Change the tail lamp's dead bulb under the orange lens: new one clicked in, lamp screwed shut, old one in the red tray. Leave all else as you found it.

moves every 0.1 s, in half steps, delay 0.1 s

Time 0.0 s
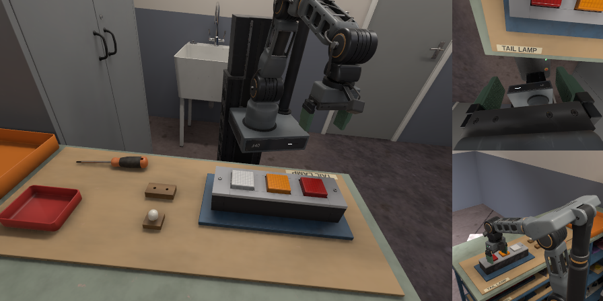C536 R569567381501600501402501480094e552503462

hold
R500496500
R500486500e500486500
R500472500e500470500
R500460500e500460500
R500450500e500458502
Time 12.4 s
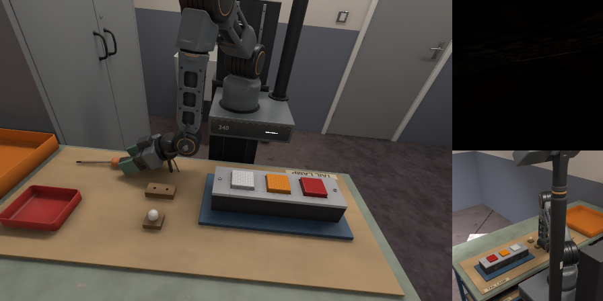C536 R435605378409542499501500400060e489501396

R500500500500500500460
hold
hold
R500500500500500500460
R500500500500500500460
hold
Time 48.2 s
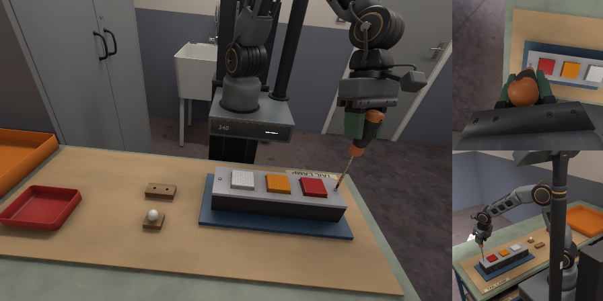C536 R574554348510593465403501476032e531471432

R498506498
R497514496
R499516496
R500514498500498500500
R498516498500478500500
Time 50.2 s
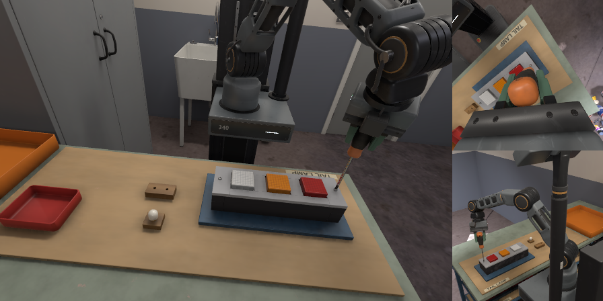C536 R574554347516593534590500456032e536485407

R500518500498404502500
R500518500498422502500
R500518500498448502500
R500518498498474502500
hold
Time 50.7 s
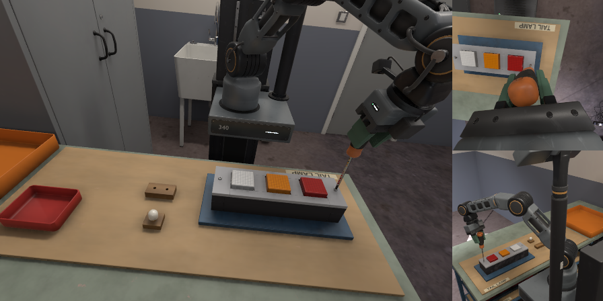C536 R574554347492593536597500522032e543490403

hold
hold
R498512500498504502500
R498506500498508502500
R498498498498512502500
R496488499498522500500
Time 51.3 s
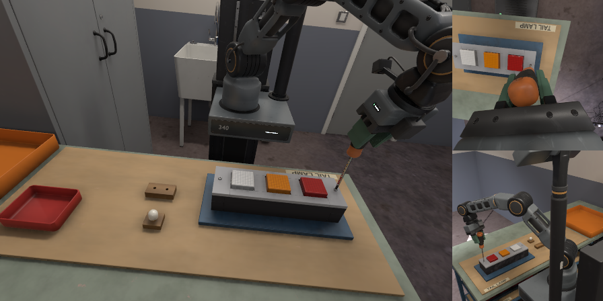C536 R574554347492593536598500521032e543490403

R494480501498552500500
R490478501498580502500
R480480503500598500500
R472484502500604498500
R460490504500604498500
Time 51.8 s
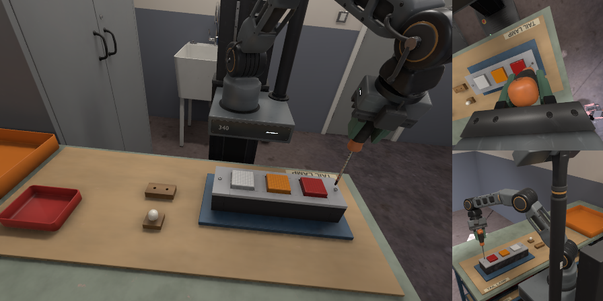C536 R572550347512593534594501465032e537485407

R452496505500606500500
R445498508502606500500
R437498509500606500500
R430500508500604500500
R426500506500606500500
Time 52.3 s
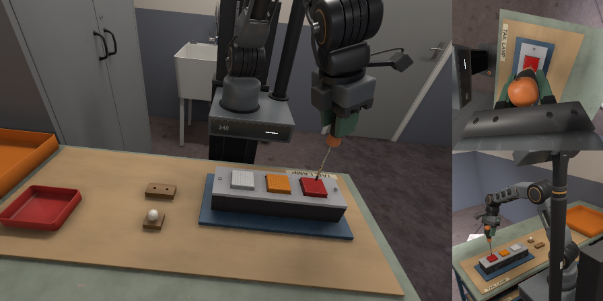C536 R558549348536593508521501402032e525474422

R424500507500606500500
R422498507500604500500
R420498507500606500500
R422500507500604500500
R424500507500604500500
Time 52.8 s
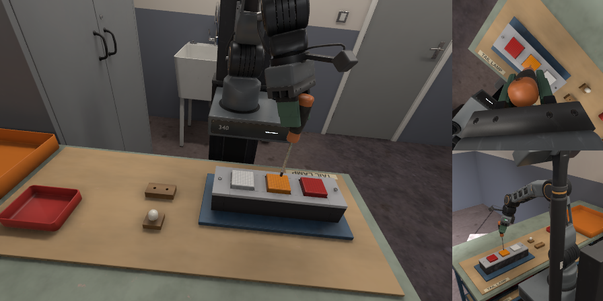C536 R537549350527593474428501431032e520469440

R426500506500604500500
R430498504500604500500
R436498503500602500500
R442500502502600500500
R446500502502602500500
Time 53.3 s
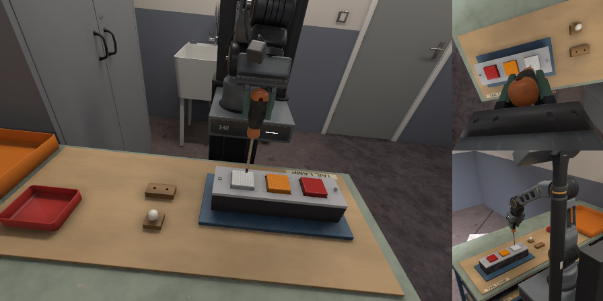C536 R518549352494593463402502521032e520468447

R453502499500604502500
R459506498500606502500
R469512498500604502500
R480516499500602500500
R490518499500586500500
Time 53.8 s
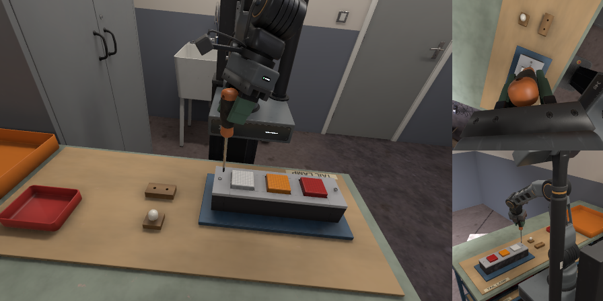C536 R505551352467593485463501593032e520469436

R498518498500566500500
R500510498500536500500
R500504500500512500500
hold
hold
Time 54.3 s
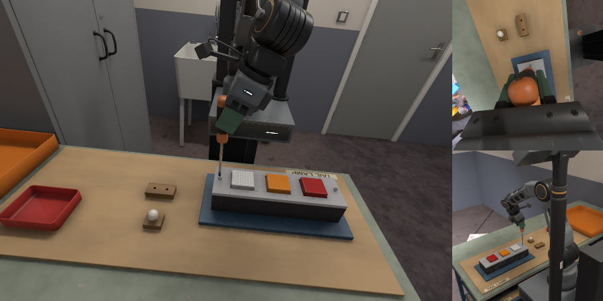C536 R504554352464593504513501599032e520472427

R502504498500500500500
R501508496
R501510496
R500510500500496500500
R502508500500476502500
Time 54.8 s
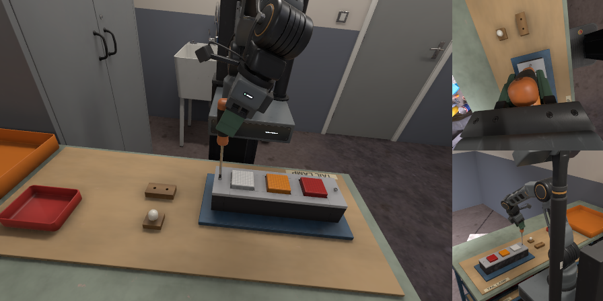C536 R505555351464593504513501599032e520472425

R504508499501450504500
R502508502500422502500
R500508502500404500500
R498508502502398500500
R498508502502398500500
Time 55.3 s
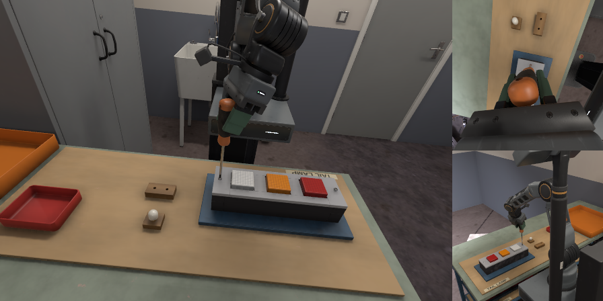C536 R505556352465592484461501592032e520470434

R498508502502406500500
R498508502500418500500
R498508500502424500500
R498508500502424500500
R498510500502426500500
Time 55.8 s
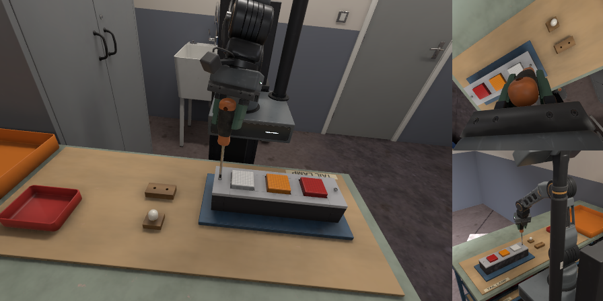C536 R505555352489592463405501532032e519468444

R498510500500426502500
R498510500502422502500
R498510500502416502500
R498510500502408502500
R498510498502400502500
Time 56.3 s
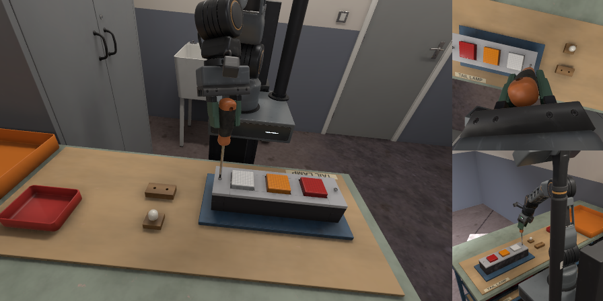C536 R504555352516592465408501460032e516468441

R498510498502394502500
R498512498502392500500
R500512498502392500500
R500512498502392500500
R502512500500394500500
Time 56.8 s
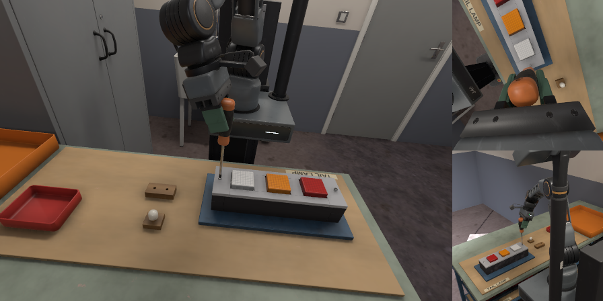C536 R503555352538592493481501402032e510473427

R502512500500394500500
R504512499502392500500
R504512497502392502500
R502510500502408500500
R502510502502428500500
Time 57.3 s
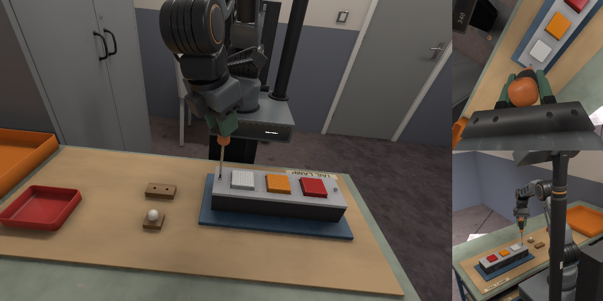C536 R504555351526593527572500431032e510479414

R500504502502458500500
R500496502502488500500
R499492504502518500500
R499492504500546500500
R498496502500572500500
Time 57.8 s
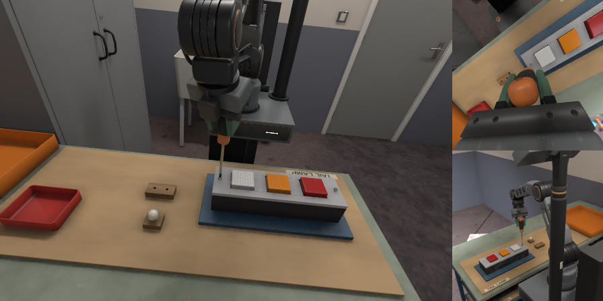C536 R504554351517593534589501454032e511480412

R498498502500596500500
R499500504498608498500
R501498504498610500500
R501498504500610500500
R501500504500610500500
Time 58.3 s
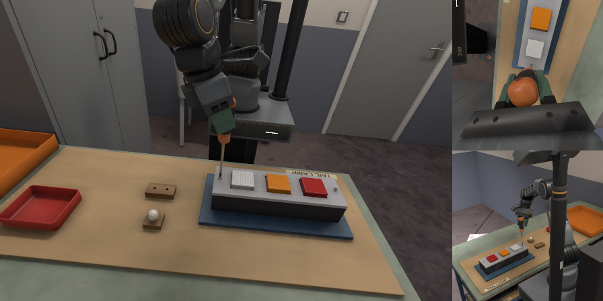C536 R503554352537593508520500402032e509475422

R501500504500610500500
R502498502500610500500
R504498501500606500500
R504498501500604500500
R502498500498596500500
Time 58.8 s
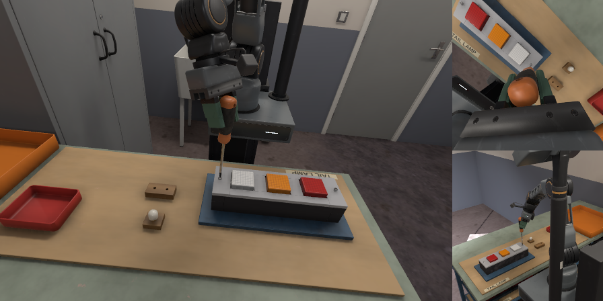C536 R504554352526593472426501433032e515469438

R502498500498586498500
R504500499500580498500
R504500499500576498500
R502498498500576500500
R502498498500578500500
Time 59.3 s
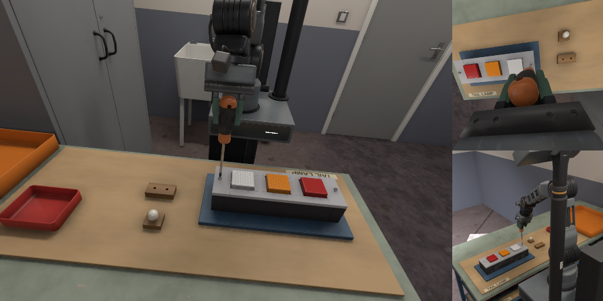C536 R505554352498592462400501508032e518468445

R502500498500580498500
R502500498498584498500
R502500498498588500500
R501500496500598500500
R499500496500608498500
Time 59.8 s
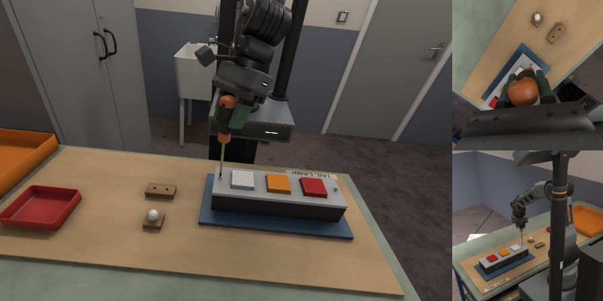C536 R505554352472592475434501575032e520469440

R497500496498614498500
R499502496498608500500
R500502498500588500500
R498500498500564500500
R498498500498534500500
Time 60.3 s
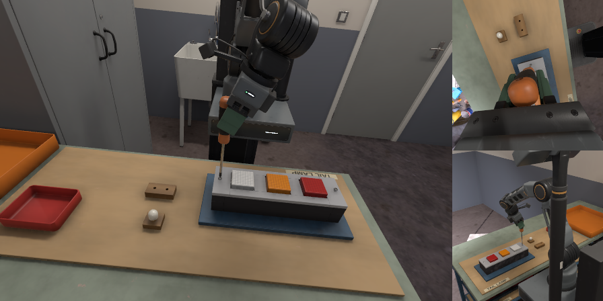C536 R505554351463593509525500597032e521473424

hold
R500500502500500500500
R500500500
R500502500
R500506500
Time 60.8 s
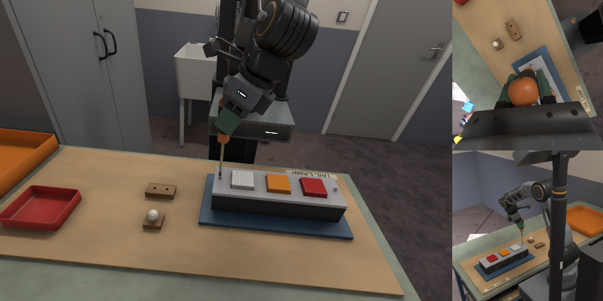C536 R505554351465593514539501592032e520474422

R500510500
R500510500
R500510500500494500500
R500510500500472500500
R500508500500444500500
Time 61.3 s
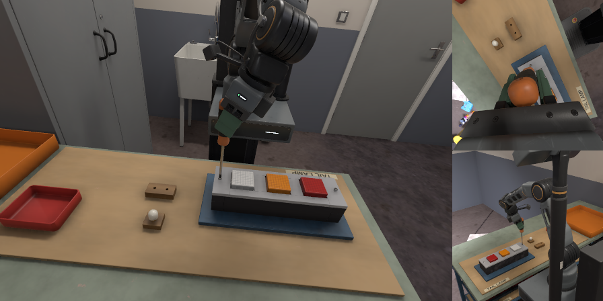C536 R505555351465593513537501593032e520474421

R500508502500416500500
R500508502500396498500
R498508502502388498500
R500508502502390500500
R500508502502400500500
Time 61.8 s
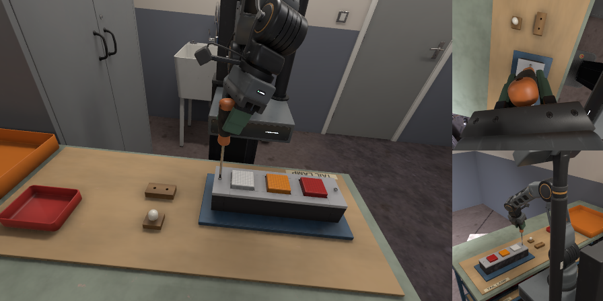C536 R505555352466593484460501592032e520470434

R498508502502408500500
R498508500502414500500
R498510500502420500500
R498510500502424500500
R498510500502424500500
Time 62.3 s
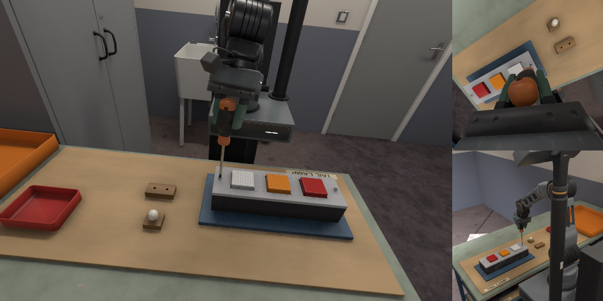C536 R505555352490593464405501530032e519468444

R498510500502424500500
R498510500502422502500
R498510500502414502500
R498510500502402502500
R498512498502394500500
